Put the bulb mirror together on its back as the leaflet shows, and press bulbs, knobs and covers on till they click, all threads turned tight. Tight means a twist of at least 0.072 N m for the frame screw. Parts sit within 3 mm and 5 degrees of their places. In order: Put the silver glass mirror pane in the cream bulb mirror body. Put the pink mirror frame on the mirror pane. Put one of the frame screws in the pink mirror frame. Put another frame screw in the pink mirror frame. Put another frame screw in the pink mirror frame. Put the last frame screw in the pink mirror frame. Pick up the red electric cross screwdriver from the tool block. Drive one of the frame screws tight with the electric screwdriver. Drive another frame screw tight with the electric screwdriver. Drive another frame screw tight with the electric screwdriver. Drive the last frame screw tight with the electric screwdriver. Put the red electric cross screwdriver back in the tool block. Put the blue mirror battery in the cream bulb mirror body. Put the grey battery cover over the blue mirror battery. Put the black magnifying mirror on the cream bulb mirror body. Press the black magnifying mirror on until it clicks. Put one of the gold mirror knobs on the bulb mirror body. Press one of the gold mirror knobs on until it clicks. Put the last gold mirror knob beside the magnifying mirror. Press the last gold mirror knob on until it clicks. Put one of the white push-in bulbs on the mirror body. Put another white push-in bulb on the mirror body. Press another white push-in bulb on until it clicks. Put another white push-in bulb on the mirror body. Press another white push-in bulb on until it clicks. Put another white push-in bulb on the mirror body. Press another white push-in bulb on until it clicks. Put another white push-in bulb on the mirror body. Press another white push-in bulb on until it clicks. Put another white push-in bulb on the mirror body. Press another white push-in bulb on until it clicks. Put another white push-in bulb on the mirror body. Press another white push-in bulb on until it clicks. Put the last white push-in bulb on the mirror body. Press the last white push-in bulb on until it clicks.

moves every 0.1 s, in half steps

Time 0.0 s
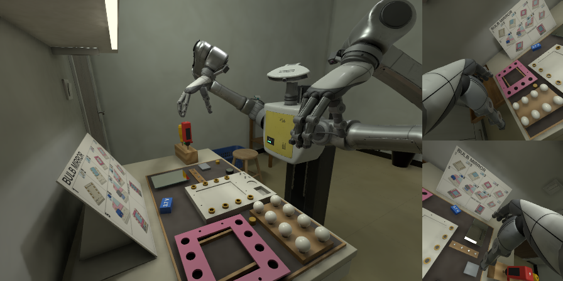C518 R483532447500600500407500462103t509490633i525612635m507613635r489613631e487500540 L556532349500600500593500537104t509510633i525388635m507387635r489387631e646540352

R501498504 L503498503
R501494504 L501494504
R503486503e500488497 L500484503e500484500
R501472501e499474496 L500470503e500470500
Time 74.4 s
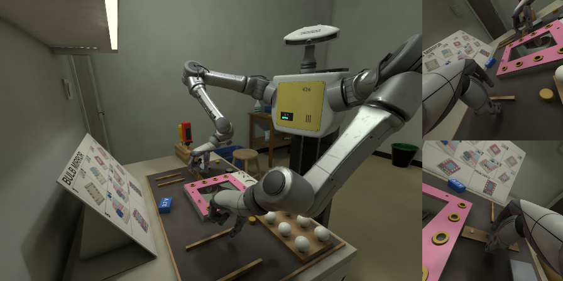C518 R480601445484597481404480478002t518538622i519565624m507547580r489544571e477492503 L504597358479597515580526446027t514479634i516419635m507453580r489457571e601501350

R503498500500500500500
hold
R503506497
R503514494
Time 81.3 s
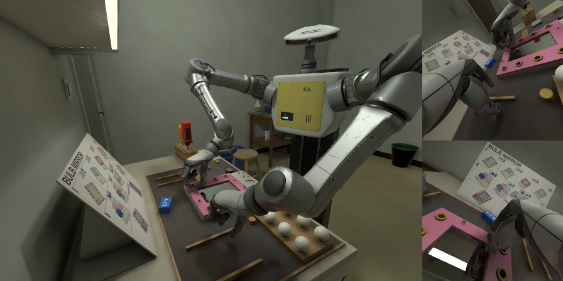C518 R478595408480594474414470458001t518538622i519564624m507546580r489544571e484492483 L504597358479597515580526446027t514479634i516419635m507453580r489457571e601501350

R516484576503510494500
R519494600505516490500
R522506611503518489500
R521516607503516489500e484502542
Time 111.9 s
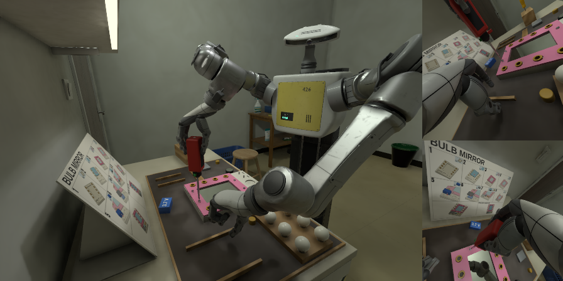C518 R485552388500600498405500533035t514525634i525577636m507578635r488575631e502479465 L504597358479597515580526446027t514479634i516419635m507453580r489457571e601501350

R501510501t503542483
R501514504t503542483
R501514504t503542483
R501516504t503542483
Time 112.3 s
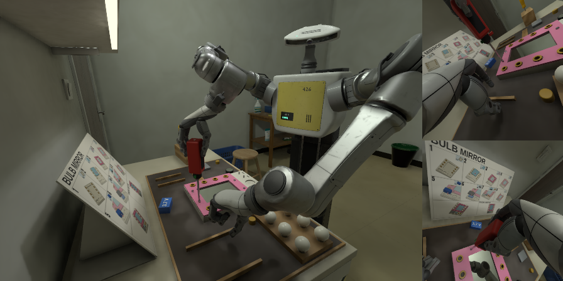C518 R485554388499600497405500533035t514525634i525576635m507577635r488575631e502480464 L504597358479597515580526446027t514479634i516419635m507453580r489457571e601501350

R500516503t503542483r501495499
Rt503542483
R500516503t503542483
Rt503542483
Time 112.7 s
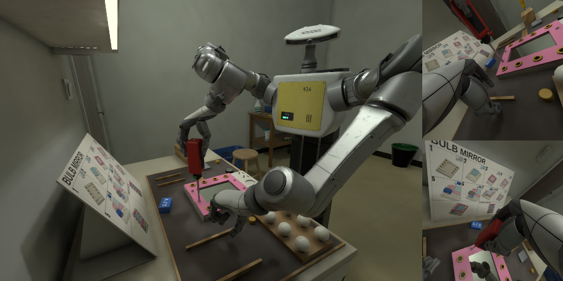C518 R485554387499600497405500533035t514525634i525576635m507577635r488575631e502480464 L504597358479597515580526446027t514479634i516419635m507453580r489457571e600501350

R501516504t503542483
Rt503542483
R501516504t503542483
Rt503542483
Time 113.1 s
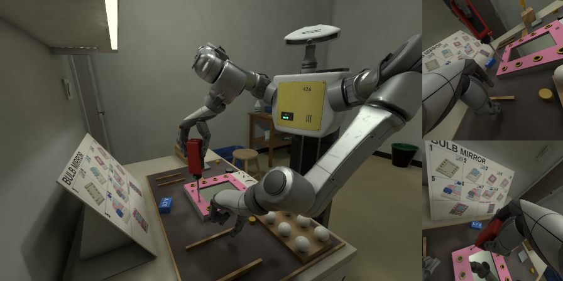C518 R485554388499600497405500533035t514525634i525576635m507577635r488575631e502480464 L504597358479597515580526446027t514479634i516419635m507453580r489457571e600501350

R501516504t503542483
Rt503542483
R501516504t503542483
Rt502542483
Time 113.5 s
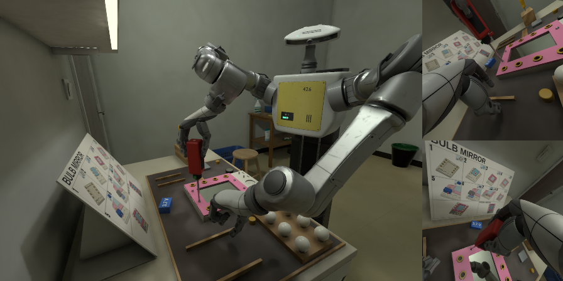C518 R485554388499600497405500533035t514525634i525576635m507577635r488575631e502480464 L504597358479597515580526446027t514479634i516419635m507453580r489457571e600501350

R501516504t502542483
Rt502542483
R501516504t502542483
Rt502542483
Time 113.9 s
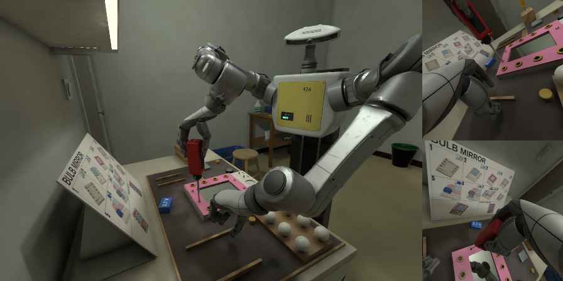C518 R485554388499600497405500533035t514525634i525576635m507577635r488575631e502480464 L504597358479597515580526446027t514479634i516419635m507453580r489457571e600501350

Rt502542483
R501516504t502542483
Rt502542483
Rt502541483
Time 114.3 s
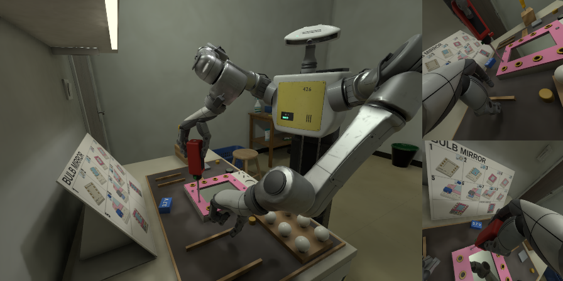C518 R485554388499600497405500533035t514525634i525576635m507577635r488575631e502480464 L504597358479597515580526446027t514479634i516419635m507453580r489457571e600501350

R500516503t502541483
Rt502542483
Rt502542483
Rt502542483
